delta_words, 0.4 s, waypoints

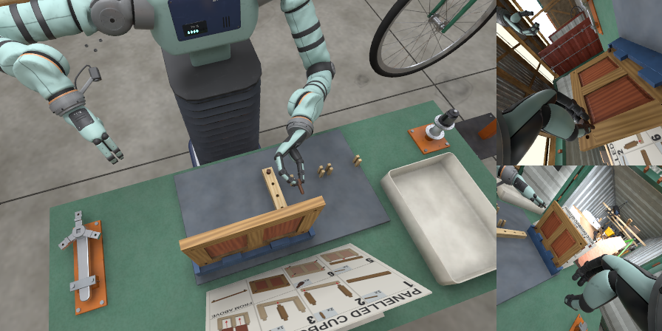R -311 549 321, 12 98 -16, 60 -20 -78, 25, tips 12 21 104, 20 59 106, 5 58 105. L 102 602 274, 32 20 -93, 89 28 37, 6, tips 12 -30 104, 20 -46 105, 5 -50 105. Base. Camera 832, -1 89 46, 100 2 0

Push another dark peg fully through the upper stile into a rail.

R right 0 open 1t500499500m500500500 L right 9 up 21 near 21 tipnear 11 cw 2 tipright 5 close 6t501492498i500502499m501505498 B500500500
